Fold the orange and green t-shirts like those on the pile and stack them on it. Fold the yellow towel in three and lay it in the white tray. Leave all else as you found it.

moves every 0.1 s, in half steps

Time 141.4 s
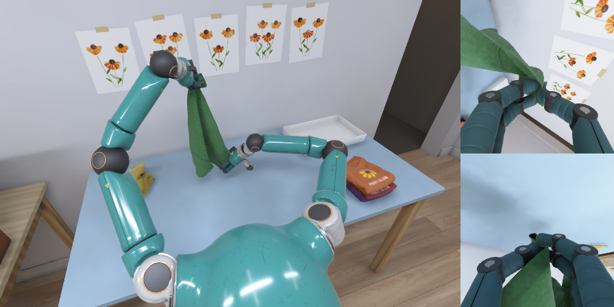C537 R484682464443577530454500411000t500498640i512507643m488508644e591643433 L466575465519547586485415550000t500506643i512494644m488494645e415599378

Ri500481491m500480490
Rt500520487
Rm500479489
hold
Ri500481490
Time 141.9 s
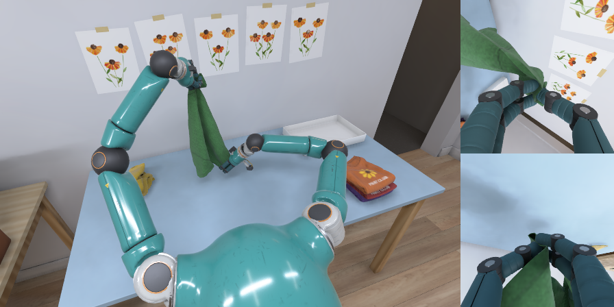C537 R484682464443577530454500411000t500497640i512506644m488507644e591643433 L466575465519547586485415550000t500506643i512494644m488494645e415599378

hold
hold
hold
hold
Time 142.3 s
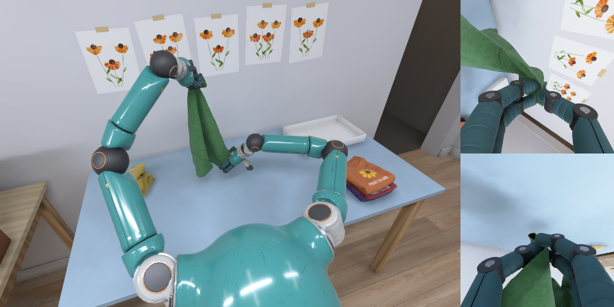C537 R484682464443577529454500411000t500497640i512506644m488507644e591643433 L466575465519547586485415550000t500506643i512494644m488494645e415599378

hold
hold
R511496504500498498500 L495506497498500500500
R524492505500496498500 L490514494496502499500
R537486508500494500500 L485524489495502497500
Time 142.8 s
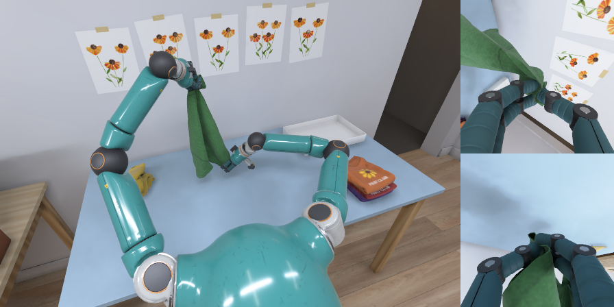C537 R487681464443577529455500411000t500497640i512506644m488507644e593642432 L465576465520548585485415551000t500506643i512494644m488494645e413599378

R545484510500490500500e541486480 L480530486493502497500
R550480511500490498500e540482477 L480532484491504496500
R549476509500490498500e536484477 L480534484491504496500
R547474508500488498500 L478534484491502496500
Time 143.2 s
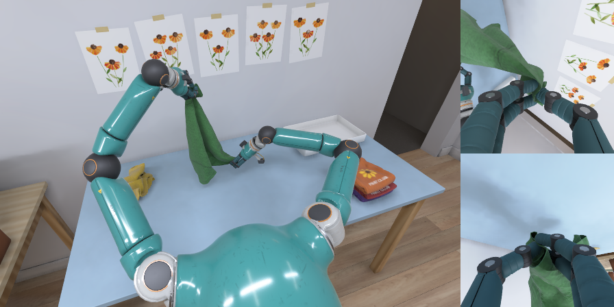C537 R497676466442577524462500408000t500497640i512506644m488507644e602639427 L461584461523552582484419556000t500506643i512494644m488494645e407604376

R547474508500488498500 L478534484491502498500
R545472506500490498500 L480534484491504498500
R543468507500490498500 L480536482491504496500
R542466505500488498500 L477536479489504496500
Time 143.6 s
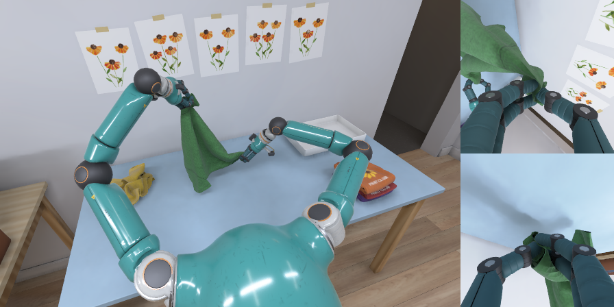C537 R507670468441578519470500405000t500497640i512506644m488507644e608637423 L456591457526557578483423562000t500506643i512494644m488494645e400608374

R540464505500488498500 L477538479489504496500
R537462502500488498500 L477538479489502496500
R533458501500488498500 L477540479489502496500
R531456501500486498500 L479540478488502494500
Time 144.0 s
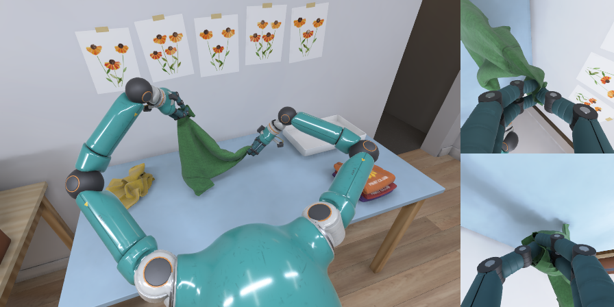C537 R515663468440579514478501403000t500497640i512506644m488507644e611634420 L452599453529562573482428567000t500506643i512494644m488494645e394613371

R529454500500486500500 L479538478487502495500
R527454500500486500500 L479536478487502495500
R526452498500486500500e499484496 L481536478487502495500
R522452497500488498500 L481534478487500495500
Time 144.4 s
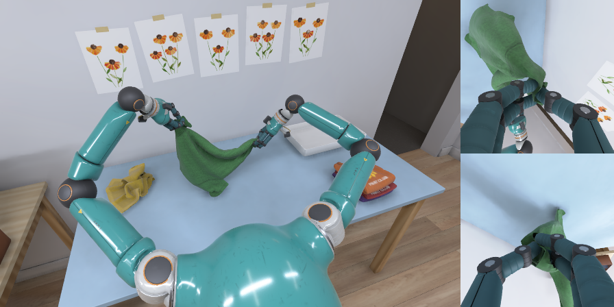C537 R521652468439579508489501401000t500497640i512505644m488507644e611632419 L447608448533567567480436574000t500506643i512494644m488494645e388617367

R522452497500488498500 L481532478487500497500
R520450496500488500500 L483532477487502497500
R518448496500488500500 L485532479488502494500
R515448494500488500500 L485530479489500496500
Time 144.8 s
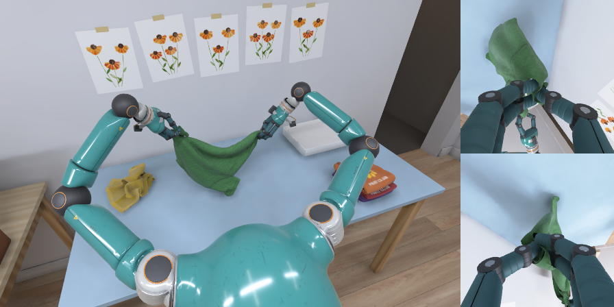C537 R526640467439579501499501400000t500497640i512505644m488507644e609629420 L443616442536572559479445581000t500506643i512494644m488494645e384621364

R513448493500490500500 L483530479489500496500
R513448495500490500500 L485530479489500496500
R509450496500490500500 L485528479489500496500
R507462494500492500500 L488522482491500498500
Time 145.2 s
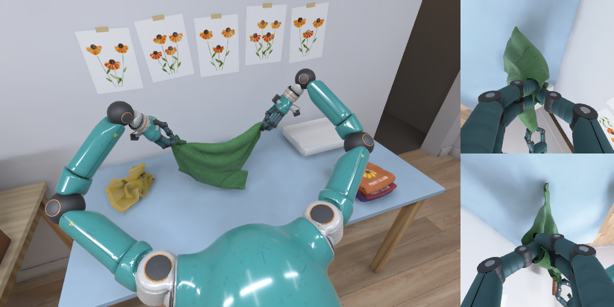C537 R529628466439579496507501400000t500497640i512505644m488507644e605626422 L439623437538576553477452585000t500506643i512494644m488494645e381623360

R505472495500494500500e488484503 L491514488493502497500
L497506495
R500496500 L500502498500500500500
hold
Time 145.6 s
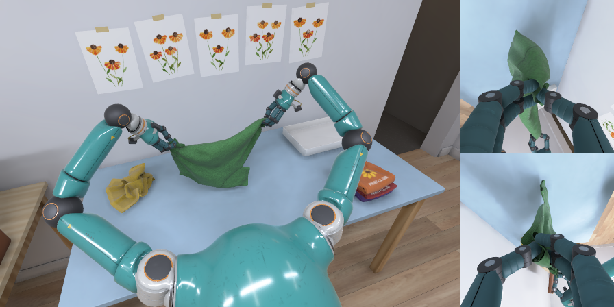C537 R529625465439579495509501400000t500497640i512505644m488507644e603624423 L438625436539577551477455586000t500506643i512494644m488494645e380625358

hold
hold
hold
hold
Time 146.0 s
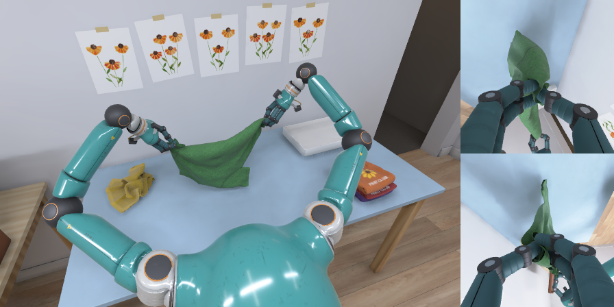C537 R529625465439579495509501400000t500497640i512505644m488507644e603624423 L438625436539577551477454586000t500506643i512494644m488494645e380625358

hold
hold
hold
hold
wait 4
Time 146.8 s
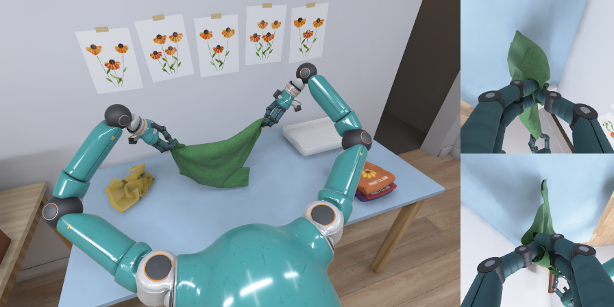C537 R529625465439579495509501400000t500497640i512505644m488507644e603624423 L438625436539577551477454586000t500506643i512494644m488494645e380624358

R498490498 L502508502500498498500
R493478497499502504500 L507516503
R489466496499504506500 L509524504500496498500
R487460495499506506500 L513530505499496496500
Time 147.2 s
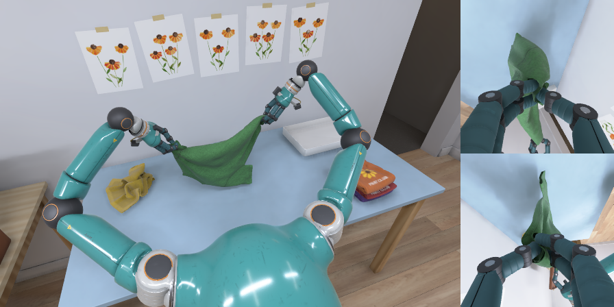C537 R528620464437577495508500400000t500497640i512505644m488507644e602623423 L440628436539576551475455586000t500506643i512494644m488494645e379626358

R486458493500506508500 L515532505497496495500e495508495
R484456493500506510500 L515532505497494495500
R484456493500508510500 L517532504499494496500
R484456493500508508500 L518534506499494496500
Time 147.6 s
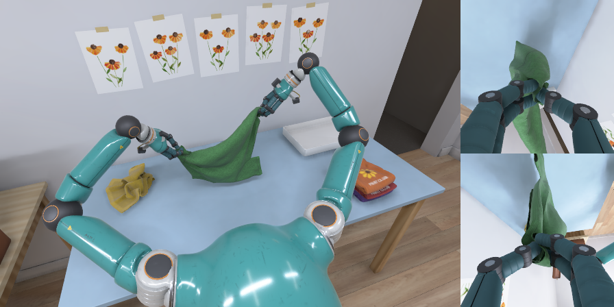C537 R525612463432574498503501400000t500497640i512505644m488507644e600620423 L443634437539576552470457585000t500506643i512494644m488494645e379628358

R484456493500506508500 L516534507499494494500
R482458494498506509500 L518534506499496494500
R482458494498508511500e493482495 L517532504499496494500
R482458494500508510500 L517532504497494495500
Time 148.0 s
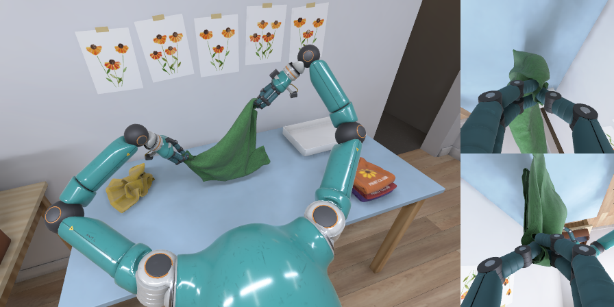C537 R520601462427568502497500400000t500497640i512505644m488507644e597617423 L447642439541575553465460584000t500506643i512494644m488494645e378631358

R484458493500508510500 L520530506497494495500
R482460492500508510500 L520530508499494494500
R480460492500508510500 L520532508499494494500
R477458491502508510500 L524532507497494495500
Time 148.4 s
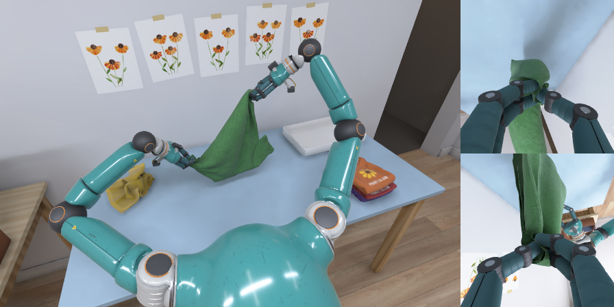C537 R516592460423563507491500400000t500497640i512505644m488507644e594614423 L452649440541574553459463583000t500506643i512494644m488494645e378633360

R478460493502508510500 L526532506497494495500
R480460492502510510500 L527530508499494494500
R477460491500510508500 L527530508499492494500
R475460491500508510500 L527530508499492494500
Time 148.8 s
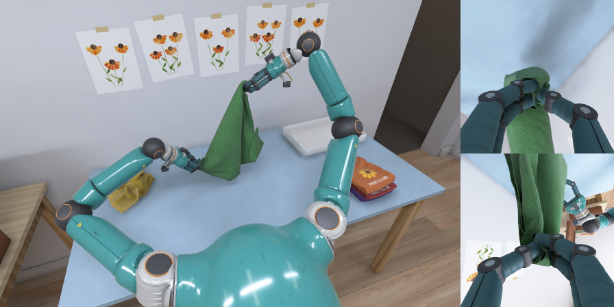C537 R511583459419558513484500401000t500498640i512505644m488507644e591610423 L458656442541573554453466582000t500506643i512494644m488494645e380636364

R475462491503510512500t500521487e496482493 L524530507496492493500
R477462491503512512500 L520528506496492493500t500475483
R477464489502512510500 L509524502496490491500t500482489i500512494m500514493
R473468490502510510500t500521486m500479489 L497522497493490487500t500497498i500501500m500502499
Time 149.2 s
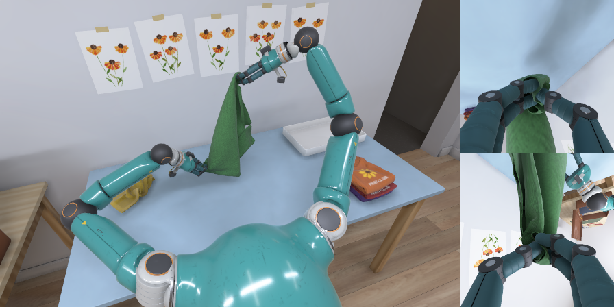C537 R507575457417552520477500403000t500498641i512506644m488507644e590607422 L462661443542572555447470580000t500506643i512494644m488494645e381639366

R473472492502508508500i500481490 L484516485491490486500t500517503i500484503m500484502e482504475
R480476492501508506500 L476512477490490484500t500511503i500491503m500491502e479498460
R486482493501506504500 L474502469490490484500t500518503i500484502m500482502e478498456
R488490494501506504500 L476494467491490486500t500505501i500495501m500494501
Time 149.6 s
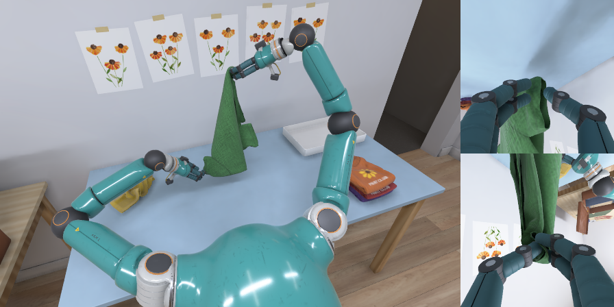C537 R501569455416547526470500405000t500498641i512506644m488507644e587604421 L457664438546571553437484576019t500519646i512483647m488482647e376640358

R491496498 L477488464493492487500t500510500i500489500m500489500
R496498499500504502500 L479486462493494489500t500502500i500497500m500498500
R495498497 L481484461494494491500t500510500i500490500m500491500
R495498497500502500500 L481482461494494493500t500503500i500497500m500498500
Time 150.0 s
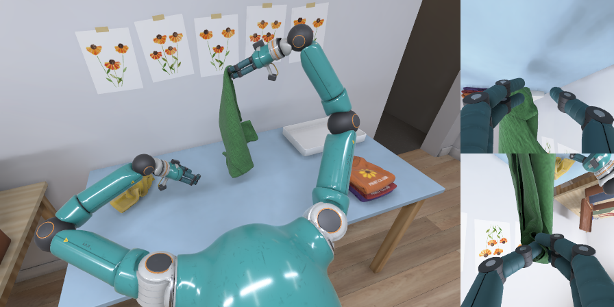C537 R499569455416546529467500406000t500498641i512506644m488507644e587604421 L453661430549569553432493573036t500527646i512474647m488474647e372638348

R496498499500502500500 L480482459494494493500t500510500i500490500m500490500
L481482461496496493500t500502499i500498499m500497499
R498500498500502502500 L485486471497498495500t500508499i500492499m500491499
L489492480497498497500m500494500
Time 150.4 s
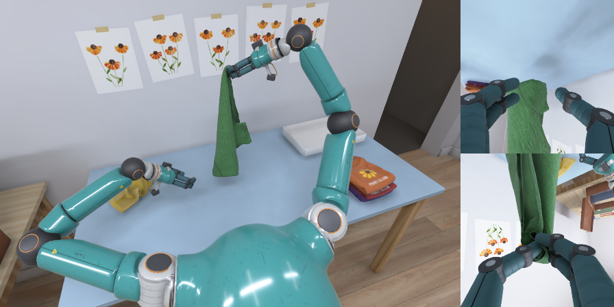C537 R499568455416545530466500406000t500498641i512506644m488507644e587604421 L449658422551568552429499570050t500534645i512467647m488467646e370634338

L495496489t500505500
hold
hold
hold
